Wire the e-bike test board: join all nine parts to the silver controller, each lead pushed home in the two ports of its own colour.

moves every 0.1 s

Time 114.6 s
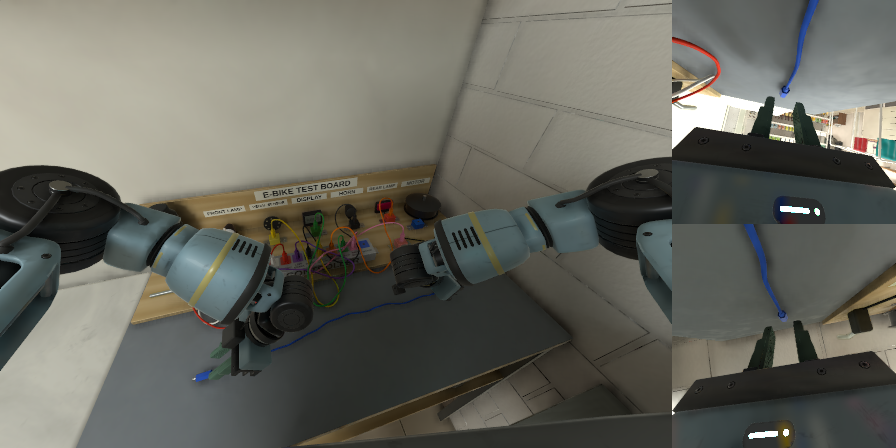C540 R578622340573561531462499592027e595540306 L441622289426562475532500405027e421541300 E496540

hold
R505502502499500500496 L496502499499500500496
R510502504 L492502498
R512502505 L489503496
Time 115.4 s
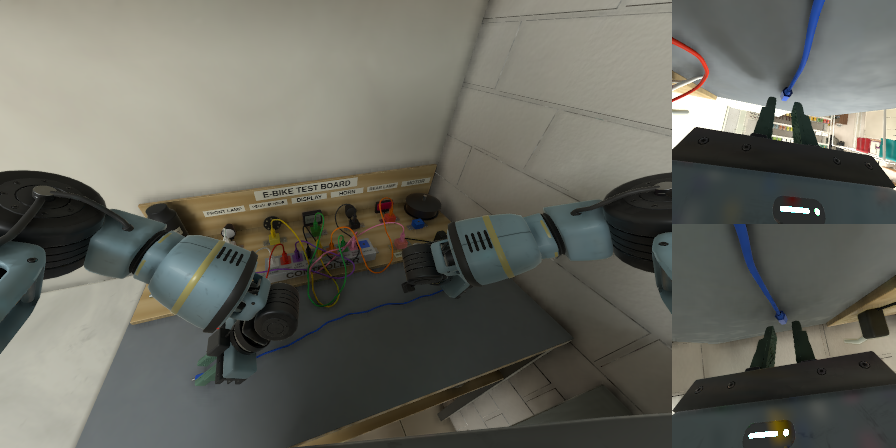C540 R585625343573562529463500593023e601543304 L435625287425562475531499405023e416542299 E496540

R502508501 L498508499
R501508500 L499507500
R500506500 L500506500
R500503500
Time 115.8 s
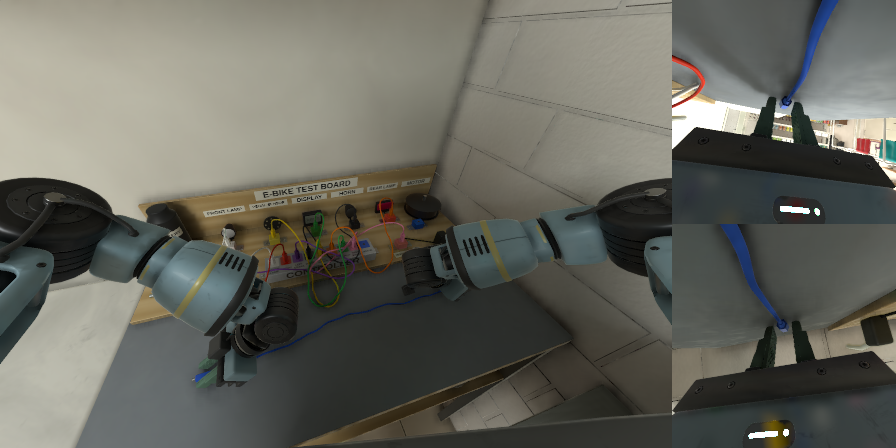C540 R586628343573562529462500593023e601545304 L434628287425562475531499405023e416544299 E496540

hold
R500501500500500500477 L500500500500500500477
hold
hold
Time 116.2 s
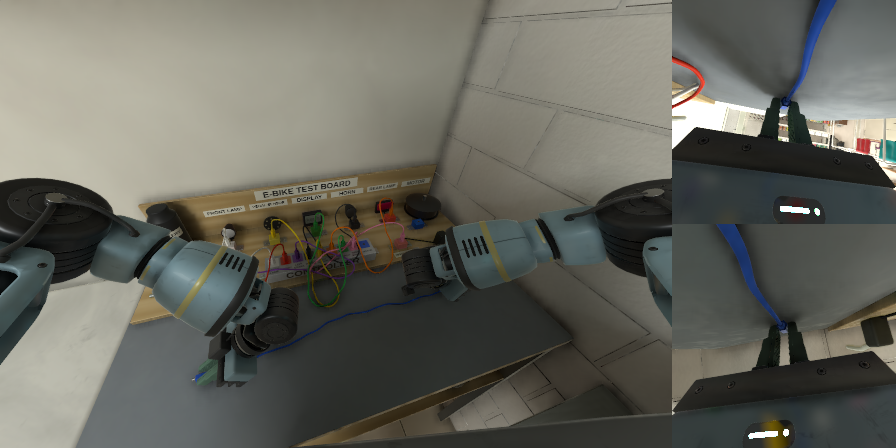C540 R586628343573562529462500593013e600546304 L434628287425562475531499405012e416544299 E496540

hold
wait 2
R499492500500501503500 L501490500503498498500
R498484500501503505500 L502478501506496496500
R498477500501504507500 L503468503509493494500e482469490
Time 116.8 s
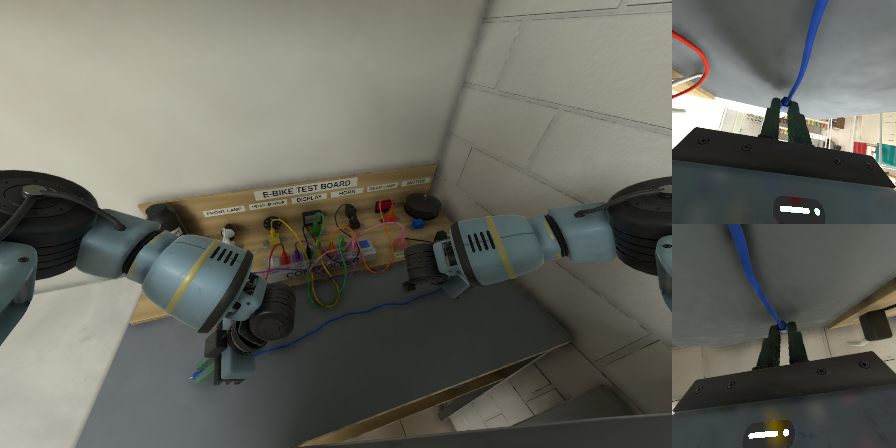C540 R585625343571564528464498593012e603543303 L434624287428565476534503406012e413540298 E496540

R499475499501505509500 L505464505511491492500e480466487
R498473502502505510500 L511465513512491491500e483469487
R498476504502506510500 L517470519512491491500e490476490
R497477508502506510500 L522472525512491491500
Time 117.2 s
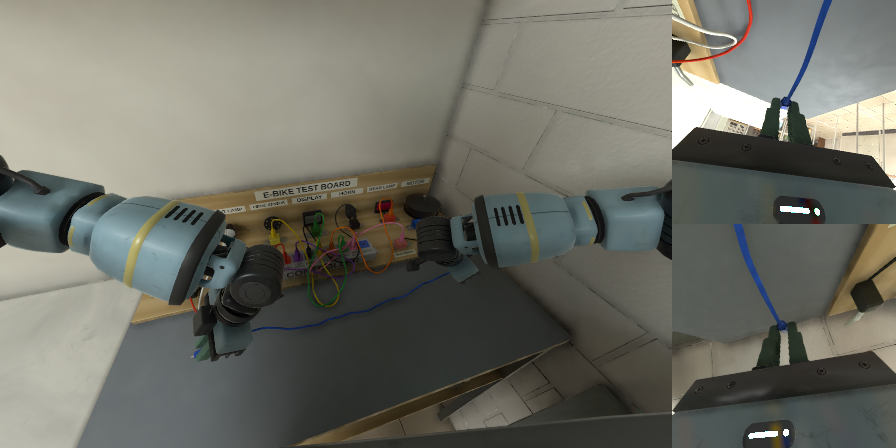C540 R584614344563573525472491596012e609537299 L439609293440578480547514413012e406527293 E496540

R497480511502506510500 L524474529513490491500
R497482512502505510500 L526477532513490491500
R497482514502505510500 L528479534513491491500
R497483515502506510500 L529481534513491491500
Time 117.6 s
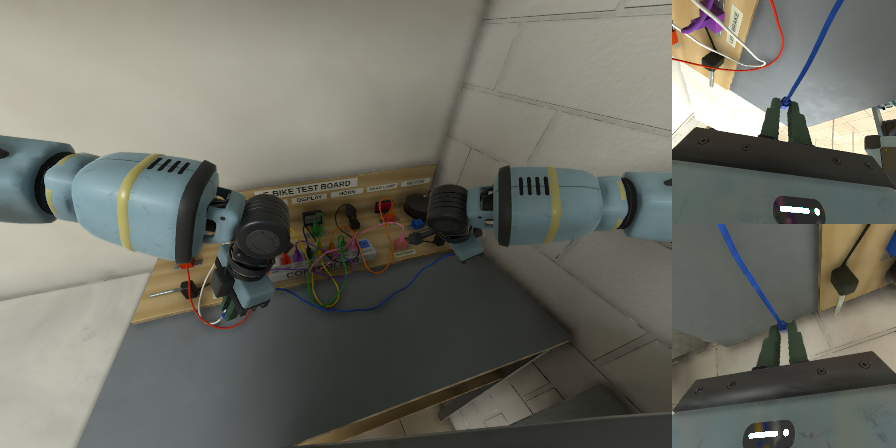C540 R583606349553582522482485597012e612534296 L450599306454588488562523425012e407521292 E496540

R497484517502506510500 L530483534513491490500
R496484518503506511500 L532486534513491490500e513492502
R496484519503506512500 L534488534513490491500e518493504
R496485520502506512500 L535490533513490491500e519497505
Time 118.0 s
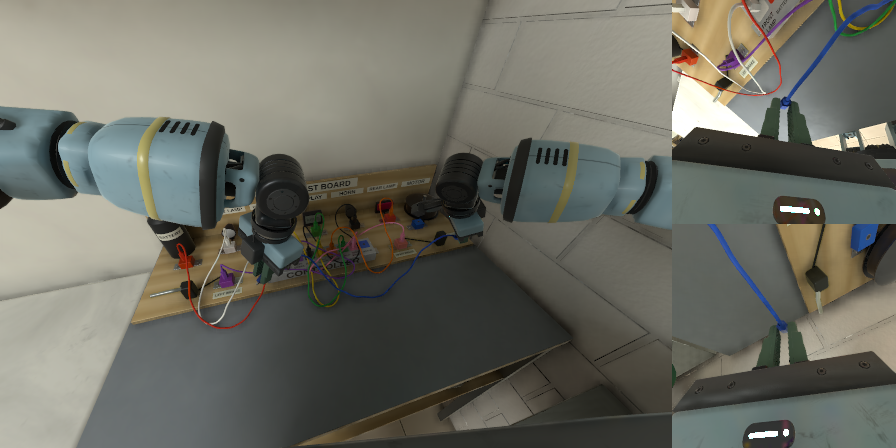C540 R581598357541589521495480598012e614533295 L464592321467595501575527440012e414518293 E496540

R497487520502507512500 L536493532513491491500e519501506
R496487520503507512500 L537495531513491490500e521501506
R496490519503506512500 L538499531513491490500e523502506
R496489519503506512500 L540500531513491490500
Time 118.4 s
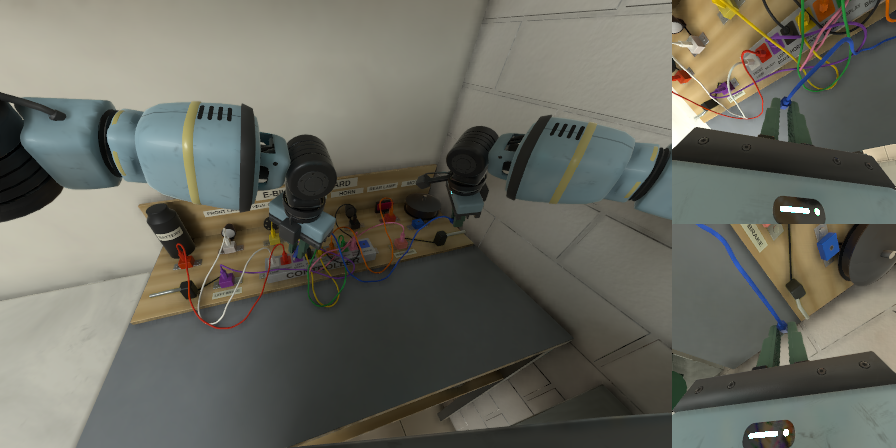C540 R580594364528594520507477597012e613532295 L478590334478597514585526454012e423518296 E496540

R497491518502507512500 L541502530513491490500
R497493519502507512500 L541505529513491491500
R496494520503507512500 L542506529513490491500
R496495520503507513500e497502502 L542508529513490490500e533510504
